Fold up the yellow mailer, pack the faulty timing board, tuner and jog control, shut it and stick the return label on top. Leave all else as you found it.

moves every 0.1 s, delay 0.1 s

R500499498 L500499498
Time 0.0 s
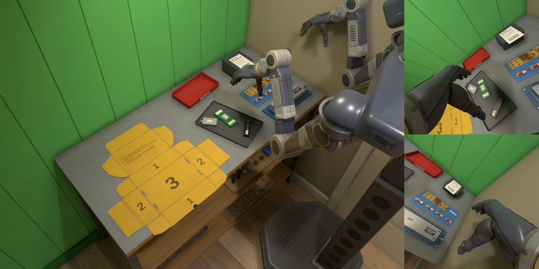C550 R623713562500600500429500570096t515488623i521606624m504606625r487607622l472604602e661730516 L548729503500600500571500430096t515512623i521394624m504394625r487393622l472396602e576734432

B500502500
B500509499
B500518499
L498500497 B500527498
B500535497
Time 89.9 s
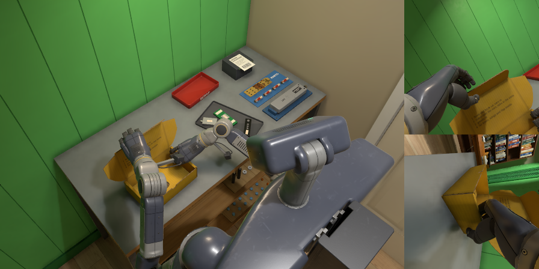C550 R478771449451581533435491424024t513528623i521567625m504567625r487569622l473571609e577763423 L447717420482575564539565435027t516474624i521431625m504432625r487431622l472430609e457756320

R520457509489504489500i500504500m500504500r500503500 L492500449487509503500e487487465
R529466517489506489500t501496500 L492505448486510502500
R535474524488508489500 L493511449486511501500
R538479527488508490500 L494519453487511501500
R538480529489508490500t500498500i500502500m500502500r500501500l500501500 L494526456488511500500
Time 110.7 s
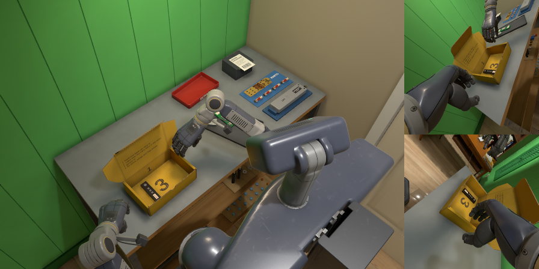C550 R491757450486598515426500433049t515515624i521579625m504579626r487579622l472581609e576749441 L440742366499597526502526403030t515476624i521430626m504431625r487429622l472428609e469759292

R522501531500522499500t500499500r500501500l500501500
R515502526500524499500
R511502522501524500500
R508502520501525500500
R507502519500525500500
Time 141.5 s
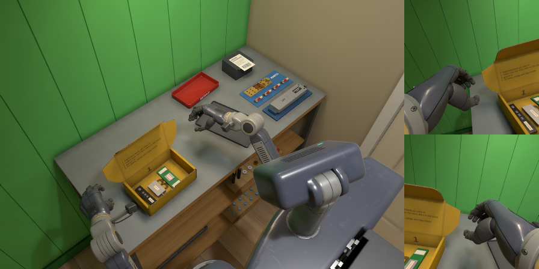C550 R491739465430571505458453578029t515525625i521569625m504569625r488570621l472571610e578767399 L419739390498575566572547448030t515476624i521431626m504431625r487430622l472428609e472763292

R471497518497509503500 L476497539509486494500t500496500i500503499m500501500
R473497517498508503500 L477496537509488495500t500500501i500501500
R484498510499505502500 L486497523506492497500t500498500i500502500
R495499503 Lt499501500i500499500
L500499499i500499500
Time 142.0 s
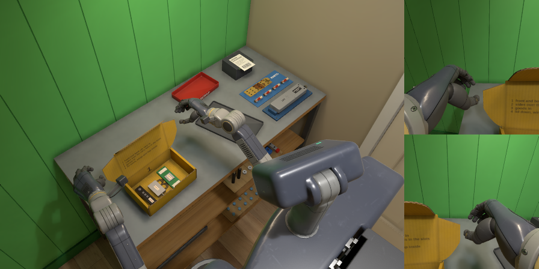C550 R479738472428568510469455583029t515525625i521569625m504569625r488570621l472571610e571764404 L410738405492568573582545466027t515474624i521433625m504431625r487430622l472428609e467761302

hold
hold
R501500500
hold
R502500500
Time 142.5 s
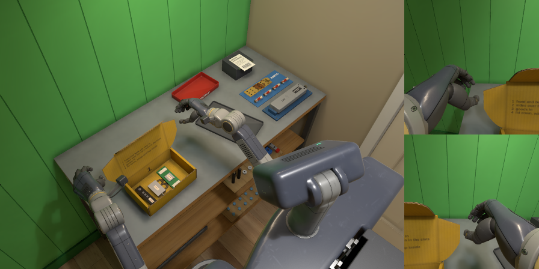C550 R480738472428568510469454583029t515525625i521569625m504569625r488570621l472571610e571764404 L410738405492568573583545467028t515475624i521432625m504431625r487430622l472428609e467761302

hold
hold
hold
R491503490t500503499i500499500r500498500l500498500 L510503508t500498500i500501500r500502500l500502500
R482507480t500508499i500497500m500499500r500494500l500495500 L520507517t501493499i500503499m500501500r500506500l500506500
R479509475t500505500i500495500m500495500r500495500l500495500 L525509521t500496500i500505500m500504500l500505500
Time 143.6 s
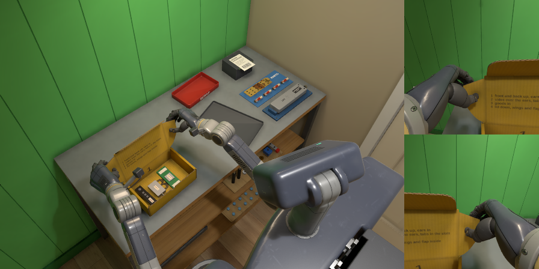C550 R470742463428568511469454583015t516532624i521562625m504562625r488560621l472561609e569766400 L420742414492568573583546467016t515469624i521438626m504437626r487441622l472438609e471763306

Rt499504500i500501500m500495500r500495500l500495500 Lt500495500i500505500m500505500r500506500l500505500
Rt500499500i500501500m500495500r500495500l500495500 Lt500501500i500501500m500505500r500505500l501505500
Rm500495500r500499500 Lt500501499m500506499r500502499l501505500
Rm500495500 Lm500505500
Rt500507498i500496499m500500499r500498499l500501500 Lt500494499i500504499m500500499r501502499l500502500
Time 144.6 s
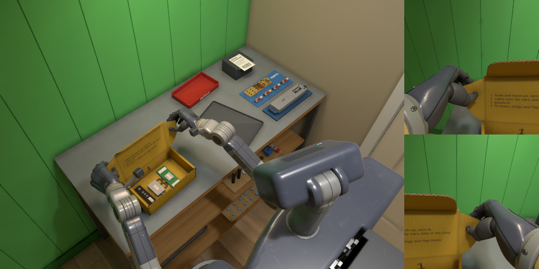C550 R470742462428568510469455583002t516538623i520557624m504553624r487553621l472555609e569766400 L420742414493568573583545466003t515465624i520444625m504447624r487448622l472448609e471763306

R500499500m501496498r501497499l500499500 Lr501503499
hold
R502499498496504501500 L502500498501496497500
R505500495490510503500 L505500496502490491500
R506500493487514504500 L507501494504486487500
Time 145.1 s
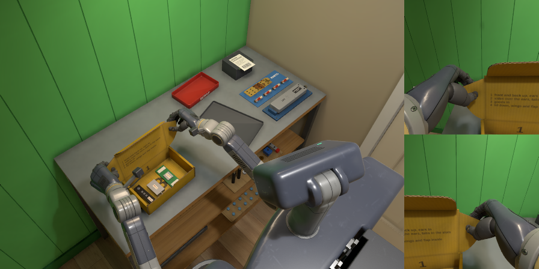C550 R470742462428568510471456585001t515539623i520556624m505553624r488553621l472554609e568766399 L420742414493568573584544468002t516464624i521446625m505448624r488449622l472448609e471763307

R506501493486515504500 L507501494504484485500i499505498r500504498
R506501493486514504500t501513495m500495498 L507500494504485486500
R506501493488512503500i500497499r501495498 L507500494503488488500t503484495i500503499r501506497
R505500492489511503500 L507500494503490490500m500504498r501507497
R505500492490510503500t502514495i500499500 L508500495503490490500
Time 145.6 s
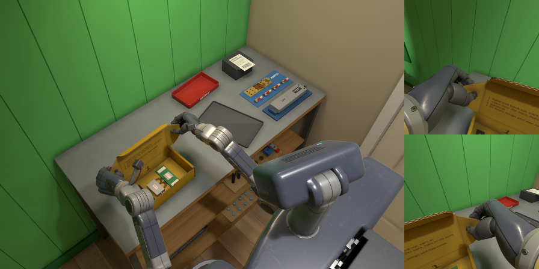C550 R473742459426566512496477597000t515539623i520554623m505553625r488555622l472554609e564766396 L424742411491566575597522493000t514463624i521449624m505448624r487447622l472448609e475764312

R504500492490509503500l501499500 L508500496503490490500
R503500492490509503500 L508500497503491490500
R502500491490509503500m500494498 L508499497503491490500t504484494i500501500
R502500491490509502500r500495497 L509499498503491490500
R502500491490509502500e493496503 L509499498503491491500t504483494i500502500l500501500
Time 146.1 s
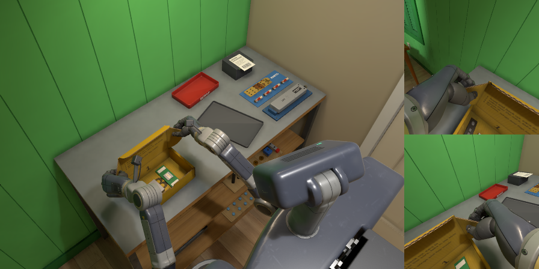C550 R475742455424564513514496599000t515539623i520553624m504553625r488554622l473553609e561766394 L427743409489564576599504511000t514463624i521449624m505448624r487448622l472448609e477764316

R501500490490509503500t502514495i500498500r500496498 L510500499503491490500m500504499
R501501490489510504500r500498499 L511500500503491489500
R500501490489510504500t502515495 L511501501503490489500i499503499
R499501489489509504500l500499500 L511501501504490489500m500504498
R499502488489510504500 L512502501505490489500
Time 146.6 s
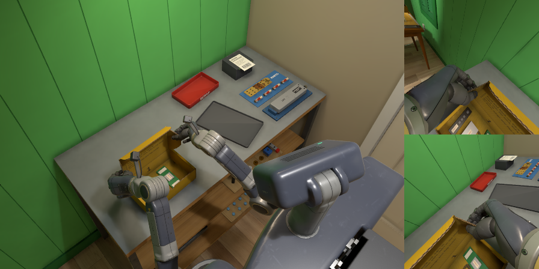C550 R475743450423562515532518593000t515539624i520553624m504553625r487553620l473553609e555763394 L433743409487562577594482530000t515462624i521448625m505448624r487449621l472449609e477762323

R498503487489510505500 L514503502505490489500
R498505486489509506500m500495498 L514504503506491488500
R500507485492506506500 L515507500507494492500
R504511484499502507500 L517511496507498499500
R508515483504499508500 L518514493508502503500t506483494i500504498r502509496
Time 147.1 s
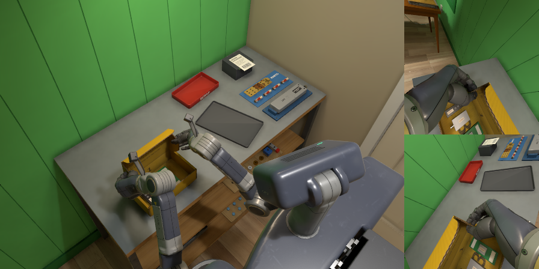C550 R476744445421557520545534582003t514539624i521555625m504558626r487556622l473552609e553763392 L437744408482557580584466543002t513463624i521447625m504444625r487445623l472449609e480762325

R509518483506498508500t505514495m500487495 L518517491509503505500m500511495
R509519485508496508500i500495498m500486494 L516519491508504507500
R509520487511494507500 L514520491506505510500
R509518490512495504500m501487495 L511518492504505512500
R507514493512498502500 L508515493502502512500
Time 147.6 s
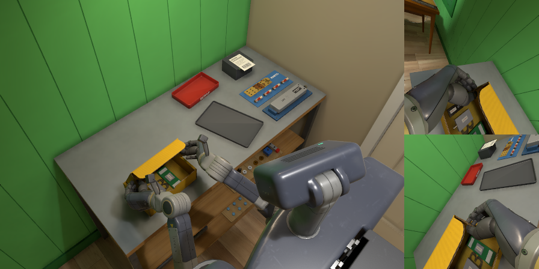C550 R482752439413541528539523589002t515539623i521556625m503558627r487555621l473552609e576772377 L443752402474541588590477537002t515462623i521445625m504444626r488446623l472449609e498772304

R505511495512501501500m502487493 L505512495501500511500
R505511496512502500500 L504511495500499511500
R504508497509501499500 L503509495499499509500
R503504498
Rt500513495m500490495 Lt502485495i499505498
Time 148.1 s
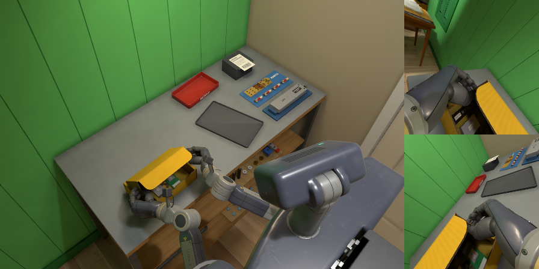C550 R484756437414534538542505591000t517540623i521555625m504554625r487553620l473552609e584773372 L444756399465534587592496539000t517462624i521446625m504447625r488450621l472449609e505773297

Lr500504498
hold
Rt499511496i500497499m501492497r500499500 Lt501487496i500504499m501507497
Rt499510497m502493497 Lt501489496i500503499
Rt499509497i500498499 Lt500494498i500502499m500503498r500502499
Rt499508498m501492496 L501499499t500499500i499500500m499500500r500499500
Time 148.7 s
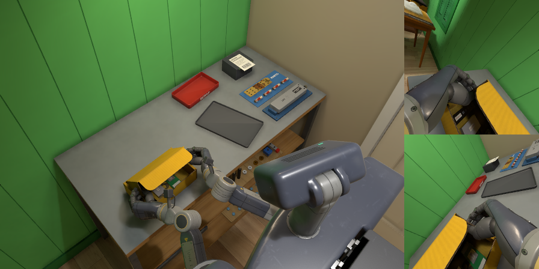C550 R485756437414534538542505591000t516539624i522555625m504554626r487553621l473552609e584773372 L444756399465534587592496539000t517462624i521447625m504448625r487450621l472449609e505773297

Ri499499500 L501497499t500501500i500498500m499498500r500498500l500498500
L501495499t500502500i500497500m500497500r500497500l500497500
Rt498508497 L504494496t500503500i500496500m500496500r500496500l500495500
L508495490t500507500i500492500m500491500r500489500l499490500
Rt498507497r501500500 L513497482t499506500r500489500l500490500
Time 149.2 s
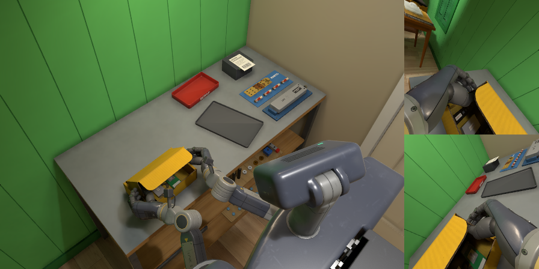C550 R485756437414534538542505591000t516539624i521555625m504554626r487552621l473552609e584773372 L446754397465534587592495538010t517467624i521441625m503442625r487443621l472443609e506773296

L518498474t499503500i500495500
L510494468500501500500t499501500m501497500l501494500
Rr500501500 L490487464499502501500
L478480470493505502500t499503500i500497500m500497500r500497500l500495500
L482476484486511503500l500496500
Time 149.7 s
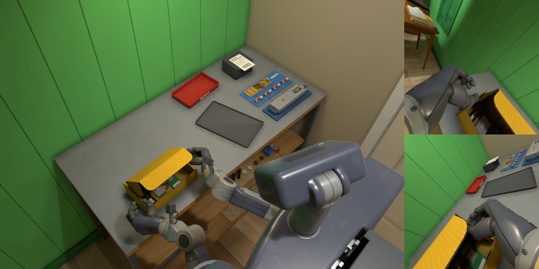C550 R485756437414534538541505591001t516539624i521555625m504554626r488553621l473552609e584773372 L445749381468538587594498535020t516471624i521436625m504435625r487435621l473433609e517771286

L490474498481516504500t499505500i500495500m500496500r500495500l500495500
L497475506479518505500
L500477510479518505500t500505500i500495500m500495500r500495500l500496500
L501478511479518505500l500497500e446493537
L502479512479518505500t500504500i500496500m500495500r500496500l500496500e443487537
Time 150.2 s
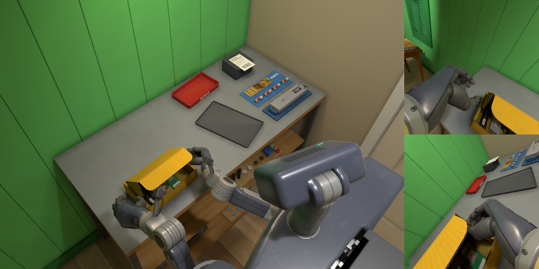C550 R485756438414534537541505591001t516539624i521555625m504554625r488554621l473552609e584773372 L443737383490566574599513502033t515477624i521429625m504429625r487428621l473427609e496771304

L503480513479517505500t500503500m500497500l500497500
Rt497507498r500501500 L506481515479517505500t500504500i500496500m500496500r500497500l500496500
L508483517480518505500m500498500
L512485520480518505500t500503500i500497500m500498500r500497500l500497500
L516488524480517505500
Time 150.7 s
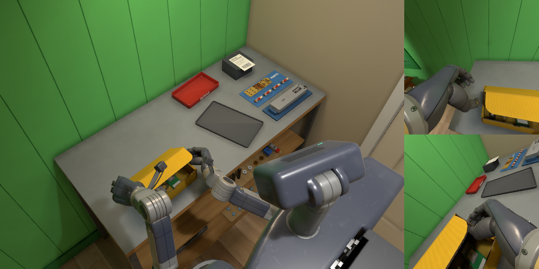C550 R485756437414534538542505591001t515539624i521555625m504554625r488554621l473552609e584773372 L447729391502589545592516463043t515482624i521424625m504424625r487424621l472421609e471757324

L522493530480517505500m500499500
L529498536480517505500
L534501539480517505500
L535502541480517505500e500467536
L527502531484513503500e501473527
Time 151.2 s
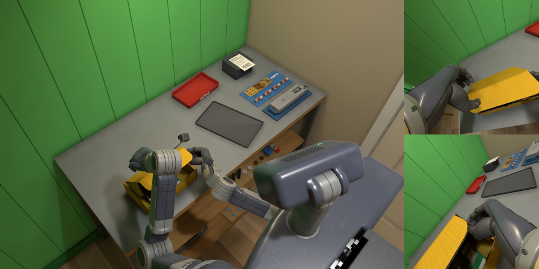C550 R485756437414534538542505591001t515539624i521555625m504554625r488554621l473552609e584773372 L463728409501600506573503432045t515483624i521423625m504423625r487422621l472421609e466740344

L513501514493506502500e501487512
L503500502
hold
hold
Rt499514495i500496499m501491495 L501505499
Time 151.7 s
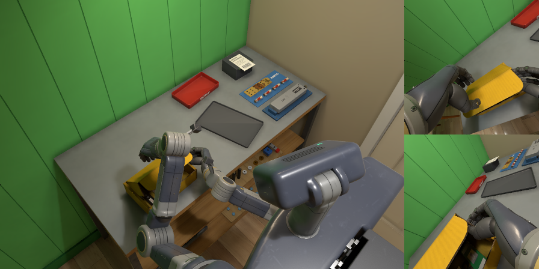C550 R485756438414534538542505591001t515539624i521555625m504554625r488554621l473552609e584773372 L466729412500600500570500428045t515483624i521423625m504423625r487422621l472421609e466737347

Rt500523490i500491497m501488494r500499500 L501511499
Rt501525489i500491496m501488493 L501514499
Rt500518492i500493497m501490495 L501513499
R500499499t500506498i499498499m500497498 L501513499
R500497499t500499500i499501500m499501500r500502500l500501500 L501512499
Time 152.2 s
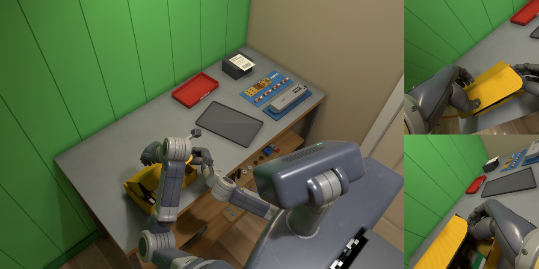C550 R485756437414535538542505591000t515539624i521554625m505554625r488554621l473552609e584773372 L466735412500600500570500428045t515483624i521423625m504423625r487422621l472421609e468741344

R501495499t500497500i499503500m499502500r500503500l500503500 L501508499
R502494498t500496500i500503500m500503500r500505500l500504500
R507494494t500496500i500504500m500504500r500505500l500505500
R514496489t500493501i500506501m500508500r500507501l500509500
R523497484i500506501l500507500
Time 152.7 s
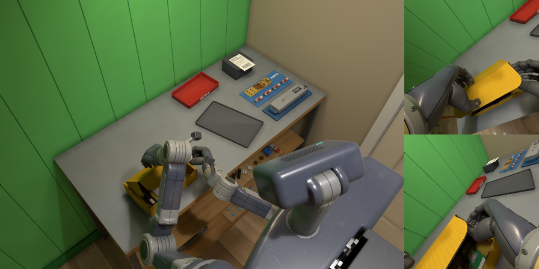C550 R487754435414534537541505591011t515533624i521560625m504560625r488560621l473558609e586773371 L466738412500600500570500428045t515483624i521423625m504423625r487422621l472421609e468743343

R530496484501499500500r499504501l500508500
R535492501502498500500 Lt501501500
R535488520504496498500t500498500i500501500m500501500r500502500l500504500
R523488527509490495500m500501500
R510491524514484492500i500502500m500502500r500502500l500502500
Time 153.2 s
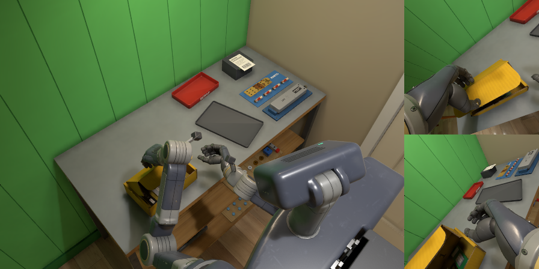C550 R503750438412535532534497594021t515529625i521564626m504565625r488565622l473567609e598770360 L466738412500600500570500428045t515484624i521423625m504423625r487422621l472421609e468743342

R503494520517482491500 Lt500500501
R500495517517482491500t500499500
R497496514516482492500r500501500l500501500
R495496511516483492500t500499500
R495497511516484492500t500498500i500501500m500501500r500501500l500501500
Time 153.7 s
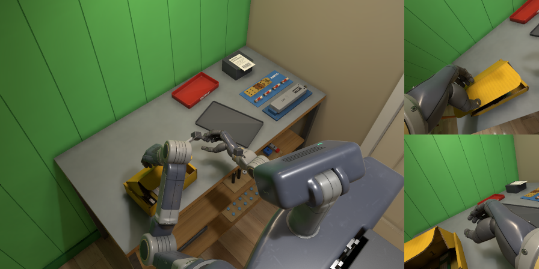C550 R503748447411543514499466594023t515528625i521566626m504566626r487567622l473569609e594771362 L466738412500600500570500428045t515484625i521423625m504423625r487422621l472421609e468743343

R495497511515484492500
R494497511515483491500i500502500m500502500r500501500l500502500 Lt500500499
R493496511517482491500
R493496511518481491500t500499500r500502500e456499525
R492496511518480491500r500501500
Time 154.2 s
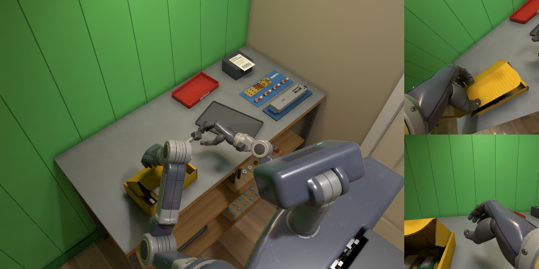C550 R500747454417555501464444574027t515526625i521568626m504568626r487568622l473571609e576773372 L466738412500600500570500428045t515484624i521423625m504423625r487422621l472421609e468743343

R490497510518480491500t500498500i500501500m500501500r500502500l500501500
R491497511518481490500r500501500
R490498510518481490500t500498500i500502500m500502500r500501500l500502500
R489499510518481490500r500501500
R487499508518481490500t500498500i500502500m500502500r500502500l500502500
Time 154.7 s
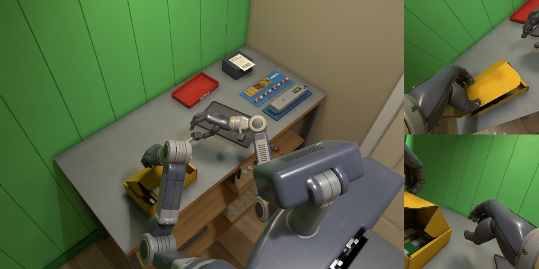C550 R494747460429570493432435534031t515524625i521570626m504570626r487570622l473572609e559766391 L466738412500600500570500428045t515484624i521423625m504423625r487422621l472421609e468743343

R486499507518481491500r500501500
R485501507518481491500t500498500i500501500m500501500r500502500l500502500
R483502506518481490500m500501500r500501500
R481502505517481490500t500498500i500502500m500502500r500502500l500502500 Lt500499501
R478503504517481491500
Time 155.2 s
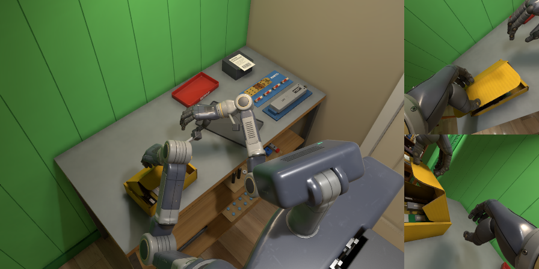C550 R486748464446584496417446485035t515522625i521572626m504572626r487573622l473575609e552755409 L466738412500600500570500428045t515483624i521423625m504423625r487422621l472421609e468743343

R477504503518482491500t500498500i500502500m500502500r500502500
R477505502518482491500l500501500
R475505500518481491500t501498500i500502500m500502500r500502500l500502500 Lt501500500
R472508496517481491500
R469511490516483491500
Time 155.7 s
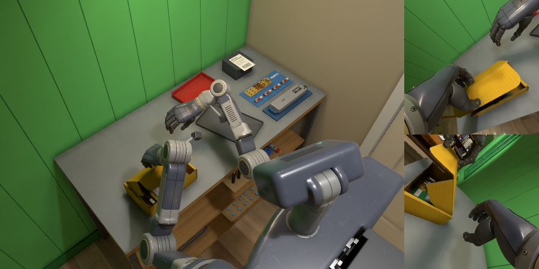C550 R474751466460591507422470446040t515519624i521574626m504575626r487575622l473577609e547744418 L466738412500600500570500428045t515483625i521423625m504423625r487422621l472421609e468743343

R466516478512488494500
R464519468508493497500 Lt500500499
R465521463
R471518466501499500500
R485510480
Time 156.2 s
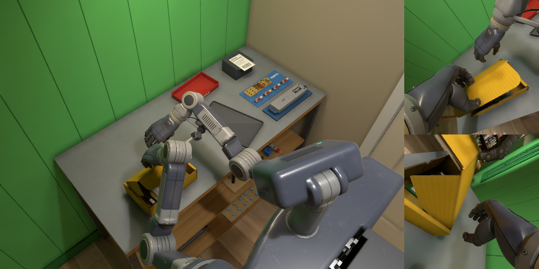C550 R455762451466593515430486430041t515519624i521575626m504575626r487576622l473577609e538741413 L466738412500600500570500428044t515483624i521423625m504423625r487422621l472421609e468743343

hold
Lt500501500
hold
R501499499
hold
R502506497
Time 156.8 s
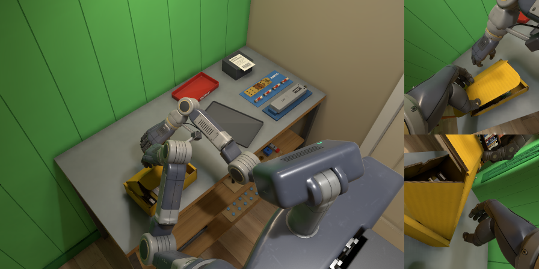C550 R453763450466593515430486430041t515519624i521575626m504575626r487576622l473577609e538742413 L466738412500600500570500428045t515483624i521423625m504423625r487422621l472421609e468743343

R504516495
R506517492 L502505498t500501501
R507510491 L503511497
R506503493 L503513496503499503500
L502510496506499506500t499499500
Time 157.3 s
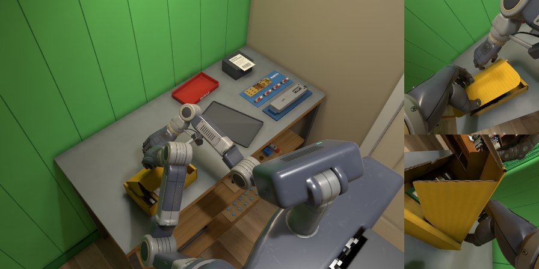C550 R456769447466593515430486430041t515519624i521575626m504575626r487576622l473577609e541747409 L467740412499600501570501428047t515485625i521423625m504423625r487422621l472421609e469746340

L502508497508500508500
L502508498509500509500t500497500i500500501
R501500499500499500500 L501511498509500509500
Ri501500500 L500514498510500510500t500496499
Rt499499500i501500500 L499516500509500509500i500501500
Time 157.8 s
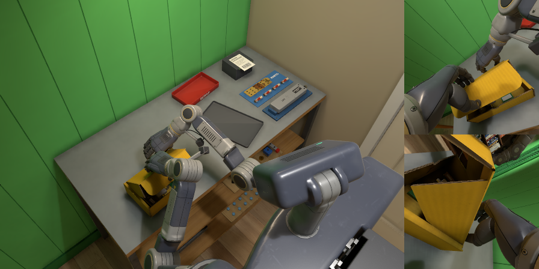C550 R456769447466593515430486430041t515519624i520575626m504575626r487576622l473577609e541747410 L467745411484597516568523431048t515486625i521422626m504423625r487422621l472421609e472756330

Ri502500499 L499516502506500506500t500495499
L497516503503500504500t500494500
L496516503502500502500t500495500i500503499r500504500l500504500
L497517502502500502500t501492499i500505499m500502500r500506500l500506500e504507486
L499518500503500503500t501491499
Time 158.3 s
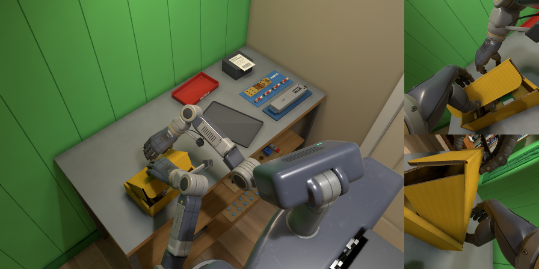C550 R456769447466593515430486430042t515518625i521575625m504575626r487576622l473577609e541747410 L466753413476594525566535433048t515486624i521423625m504423625r487425621l472423609e476761322

Rt500501500 L500519498506500506500i500503500r501500500
L501519497508499508500t501490499i500501500r500499500
Ri501501501 L502514497506499506500
hold
L499504500500500500500t501492500
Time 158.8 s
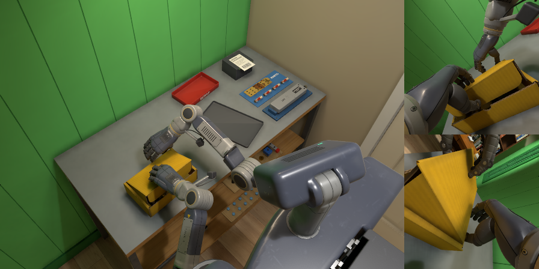C550 R456769447466593515430486430042t515519625i521575625m504575626r487576622l473577609e541747410 L466759412466587535561549438047t515486624i521424625m504423625r487426621l472426609e483767312

Lt501493500
hold
L498504501497500497500t501491499i500502500
L498505501493500493500
L498506501491500491500
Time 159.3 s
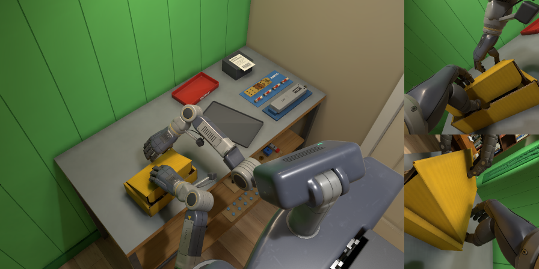C550 R456769447466593515430486430042t515519625i521575626m504575626r487576622l473577609e541747410 L466759412468589533562546437047t515486625i521425625m504423625r487426621l472426609e481766314

L498506501490500491500t500493499
L498505501489500490500t500497500i500500501m500501500
L499505500487500488500t499500500i500499500m500499500
L499505499486499486500t500499500i500498500m500498501r500498500l500499500
L500504499486499486500
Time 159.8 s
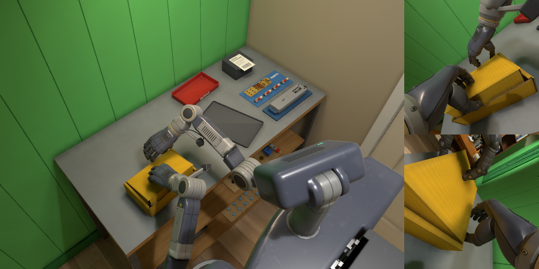C550 R456769447466593515430486430042t515519625i521575626m504575626r487576622l473577609e541747410 L467761412485598515568521430050t515489625i521425625m504423625r487426621l472426609e475760324

R501500498 L501503499487500487500t501500500i500497500m500497501r500497500l500497500
Ri500500499 L501502499488500488500m500497500
L501502499489500488500t500502500i500497500m500496500r500497500l500497500
L501503499489500489500t500501500i500499500r500499500e491486515
L500503499490501489500t500502500i500498500m500497500r500498500l500498500
